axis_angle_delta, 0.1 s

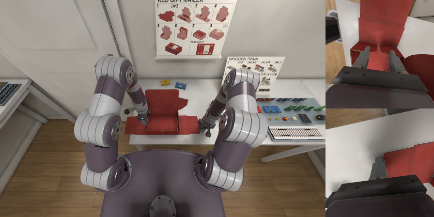R 343 -275 13, -1 0 -100, -1 100 0, 0. L 390 119 81, 1 0 -100, 100 1 1, 55. Base. Head 0 57. Camera 9 -2 811, 54 0 -84, 0 -100 0

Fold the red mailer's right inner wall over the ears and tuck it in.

right position: 0.0 0.6 -0.1; rotation: -0.83 0.55 -0.04 0.1; gripper: 0.0
left position: 0.0 0.0 -0.8; rotation: 0.15 0.97 -0.17 0.6; gripper: 5.6
base: 0.0 0.0 0.0
